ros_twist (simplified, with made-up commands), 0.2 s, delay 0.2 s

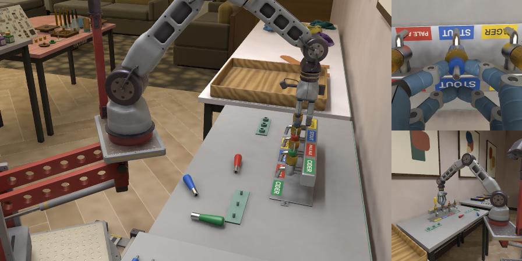R 854 -246 149, 1 0 -100, 57 82 0, 16, tips 18 -16 146, 18 16 146, -18 6 143, -18 -7 143. Base. Camera 130 -1254 700, 29 85 -45, 95 -31 2

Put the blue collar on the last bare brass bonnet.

twist: {linear: {x: 0.000, y: 0.000, z: 0.000}, angular: {x: 0.00, y: 0.00, z: 0.00}}
gripper: {position: 0.019}
thumb: {thumb_x: 0.000, thumb_y: -0.050, thumb_z: 0.016}
index: {index_x: 0.000, index_y: 0.077, index_z: 0.024}
middle: {middle_x: 0.000, middle_y: 0.023, middle_z: 0.006}
ring: {ring_x: 0.000, ring_y: -0.024, ring_z: 0.006}
cmd_vel: {linear: {x: 0.000, y: 0.000}, angular: {z: 0.00}}
